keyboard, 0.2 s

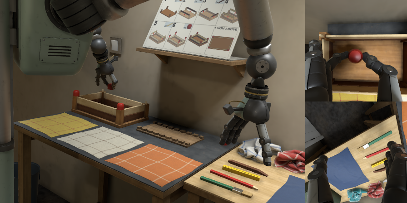R 290 312 825, 0 100 0, -47 0 88, 126, tips 0 -75 145, 23 74 147, 0 74 147, -23 74 147. L -189 329 1622, 25 87 42, 75 10 -65, 24, tips 0 21 144, 23 -83 144, 0 -22 146, -23 -79 145. Base. Camera 480, 2 24 97, 100 -9 0

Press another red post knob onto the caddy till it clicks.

L> a15 f2 w32 q2 x15
